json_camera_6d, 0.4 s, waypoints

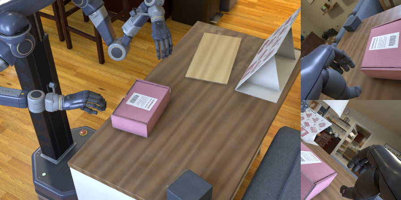R -201 31 1698, 74 48 48, 68 -56 -48, 40, tips 15 19 125, 21 74 125, 4 74 125, -13 75 121, -27 77 109. L 38 -201 1888, 9 87 48, -16 -47 87, 40, tips 14 -19 125, 21 -75 126, 4 -75 125, -13 -75 121, -28 -77 109. Base. Camera 1320, -4 -73 -68
{"right": {"position": [-0.201, 0.031, 1.698], "rotation": [-0.042, -0.673, 0.738, 0.677, -0.563, -0.475], "gripper": 0.040, "thumb": [0.015, 0.019, 0.125], "index": [0.021, 0.074, 0.125], "middle": [0.004, 0.074, 0.125], "ring": [-0.013, 0.075, 0.121], "little": [-0.027, 0.077, 0.109]}, "left": {"position": [0.038, -0.201, 1.888], "rotation": [-0.983, 0.152, -0.102, -0.162, -0.467, 0.869], "gripper": 0.040, "thumb": [0.014, -0.019, 0.125], "index": [0.021, -0.075, 0.126], "middle": [0.004, -0.075, 0.125], "ring": [-0.013, -0.075, 0.121], "little": [-0.028, -0.077, 0.109]}, "base": [0.000, 0.000, 0.000]}

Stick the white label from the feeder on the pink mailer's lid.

{"right": {"position": [-0.204, 0.035, 1.695], "rotation": [-0.044, -0.676, 0.736, 0.680, -0.560, -0.474], "gripper": 0.039, "thumb": [0.015, 0.019, 0.125], "index": [0.021, 0.075, 0.125], "middle": [0.004, 0.074, 0.126], "ring": [-0.013, 0.075, 0.121], "little": [-0.027, 0.077, 0.109]}, "left": {"position": [0.041, -0.206, 1.891], "rotation": [-0.982, 0.155, -0.106, -0.167, -0.463, 0.870], "gripper": 0.041, "thumb": [0.014, -0.018, 0.124], "index": [0.022, -0.075, 0.126], "middle": [0.003, -0.075, 0.125], "ring": [-0.013, -0.075, 0.121], "little": [-0.028, -0.077, 0.109]}, "base": [0.000, 0.000, 0.000]}
